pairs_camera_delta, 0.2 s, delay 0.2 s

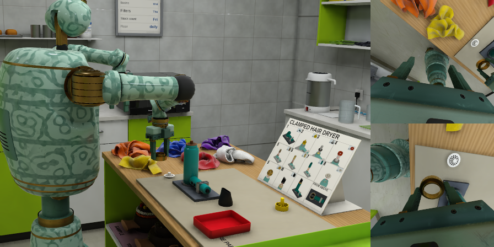R -102 126 1886, -2 98 20, 72 -12 68, 57. L -291 -70 2053, -3 98 20, 74 16 -65, 86. Base. Camera 647, 3 -98 -21

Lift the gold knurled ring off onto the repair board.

R: position x=-11 y=+66 z=+15 rotation rx=+0.0 ry=+16.6 rz=+3.2 grip=-14 | L: position x=+0 y=+0 z=+0 | base forward=+0 left=+0 turn_left=+0.0
